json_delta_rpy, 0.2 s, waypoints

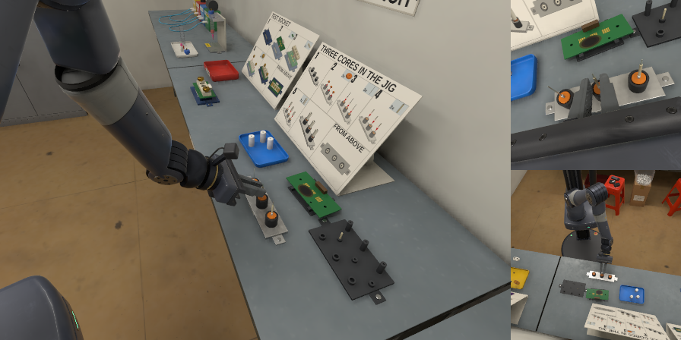R 572 173 67, 80 -21 -56, -26 -97 0, 14. Base. Camera 288 -196 516, 46 62 -64, 82 -57 3

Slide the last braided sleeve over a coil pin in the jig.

{"arm": {"position": {"x": -0.1, "y": -0.3, "z": 0.3}, "rotation": {"roll": 0.2, "pitch": 0.1, "yaw": 0.1}}, "base": {"forward": 0.0, "left": 0.1, "turn_left": 0.0}}
